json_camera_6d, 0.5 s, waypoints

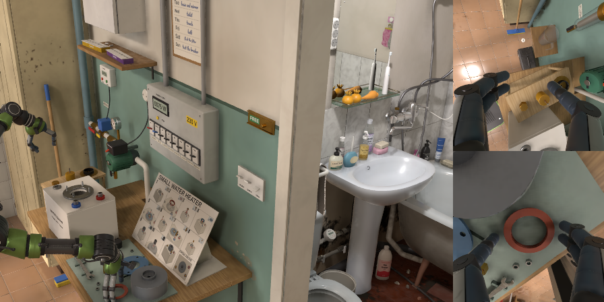R -398 495 1808, -1 92 40, -15 39 -91, 97, tips 0 -58 145, 12 57 147, -12 57 147. L -837 -24 2315, 11 74 67, 93 -32 19, 61, tips 0 40 145, 12 -39 146, -12 -39 146. Base. Camera 1207, 1 -92 -40
{"right": {"position": [-0.398, 0.495, 1.808], "rotation": [0.989, 0.066, -0.131, -0.147, 0.390, -0.909], "gripper": 0.097, "thumb": [0.000, -0.058, 0.145], "index": [0.012, 0.057, 0.147], "middle": [-0.012, 0.057, 0.147]}, "left": {"position": [-0.837, -0.024, 2.315], "rotation": [-0.356, -0.597, 0.719, 0.928, -0.319, 0.194], "gripper": 0.061, "thumb": [0.000, 0.040, 0.145], "index": [0.012, -0.039, 0.146], "middle": [-0.012, -0.039, 0.146]}, "base": [0.000, 0.000, 0.000]}

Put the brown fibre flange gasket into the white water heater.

{"right": {"position": [-0.398, 0.498, 1.808], "rotation": [0.990, 0.066, -0.126, -0.142, 0.395, -0.908], "gripper": 0.078, "thumb": [0.000, -0.050, 0.145], "index": [0.012, 0.049, 0.147], "middle": [-0.012, 0.049, 0.147]}, "left": {"position": [-0.837, -0.024, 2.315], "rotation": [-0.356, -0.597, 0.719, 0.928, -0.319, 0.194], "gripper": 0.061, "thumb": [0.000, 0.040, 0.146], "index": [0.012, -0.039, 0.147], "middle": [-0.012, -0.039, 0.147]}, "base": [0.000, 0.000, 0.000]}
